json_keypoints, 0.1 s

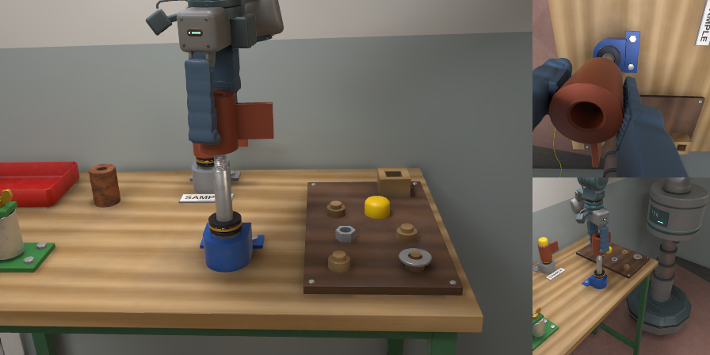R 729 181 176, 0 -1 -100, 1 -100 1, 50. Camera 424 831 399, 33 -86 -39, -94 -34 -5
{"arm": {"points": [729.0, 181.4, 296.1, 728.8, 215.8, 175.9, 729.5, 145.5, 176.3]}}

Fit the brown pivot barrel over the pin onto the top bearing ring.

{"arm": {"points": [728.7, 179.6, 296.4, 728.4, 210.5, 176.5, 728.9, 149.9, 176.2]}}
